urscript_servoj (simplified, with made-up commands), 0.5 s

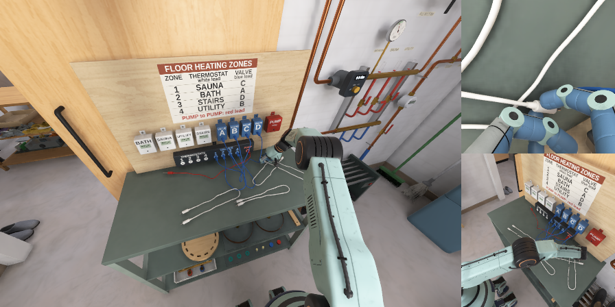R joints 25 59 58 36 51 -89, 655 -212 3, 32 30 -90, 66 61 44, 20, tips 0 28 100, 12 4 134, -12 4 134. Torso joints 277. Base. Camera 53 186 685, 72 -21 -66, -28 -96 0
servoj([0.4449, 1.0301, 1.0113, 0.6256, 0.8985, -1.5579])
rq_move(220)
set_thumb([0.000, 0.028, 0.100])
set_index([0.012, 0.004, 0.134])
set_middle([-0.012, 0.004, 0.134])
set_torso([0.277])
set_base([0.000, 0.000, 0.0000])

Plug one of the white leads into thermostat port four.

servoj([0.4477, 0.9794, 1.0202, 0.6072, 0.9362, -1.5294])
rq_move(246)
set_index([0.003, 0.002, 0.129])
set_middle([-0.003, 0.001, 0.129])
set_base([0.000, 0.000, 0.0001])
